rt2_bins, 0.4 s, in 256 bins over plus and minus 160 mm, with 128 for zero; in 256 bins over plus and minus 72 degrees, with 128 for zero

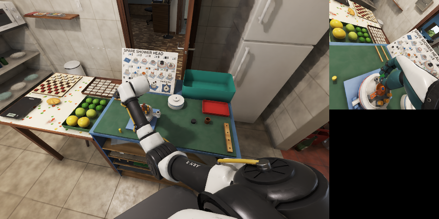R 630 -157 155, 3 1 -100, 100 1 3, 2, tips 15 38 123, 24 56 125, 6 54 125, -10 43 56, -22 42 51. Base. Camera 64 -40 701, 59 -33 -73, -48 -87 0

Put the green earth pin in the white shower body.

0 129 128 120 128 128 128 255 128 126 129 128 129 128 128 128 129 128 128 129 128 128 128 128 128 128
